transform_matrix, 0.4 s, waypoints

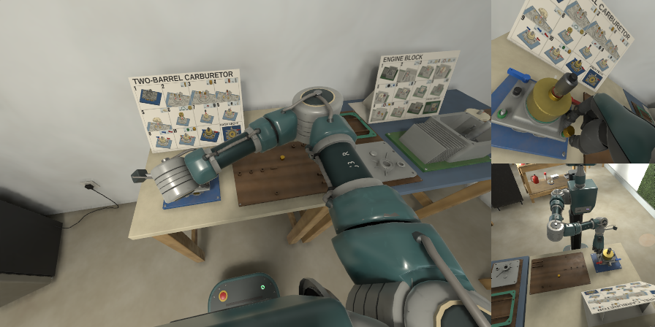R 431 71 77, 3 -4 -100, 97 -25 4, 0, tips 4 36 124, 26 54 126, 7 45 70, -10 41 63, -22 40 56. Base. Head -10 52. Camera 127 -15 542, 60 -11 -79, -17 -98 0
matrix: 0.253 0.967 0.026 0.431 0.967 -0.251 -0.042 0.071 -0.034 0.036 -0.999 0.077; gripper: 0.000; thumb: 0.004 0.036 0.124; index: 0.026 0.054 0.126; middle: 0.007 0.045 0.070; ring: -0.010 0.041 0.063; little: -0.022 0.040 0.056
base: 0.000 0.000 0.000
head: -0.175 0.908

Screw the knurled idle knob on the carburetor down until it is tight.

matrix: 0.253 0.967 0.026 0.431 0.967 -0.251 -0.042 0.071 -0.035 0.036 -0.999 0.077; thumb: 0.014 0.041 0.123; index: 0.021 0.049 0.123; little: -0.021 0.040 0.056
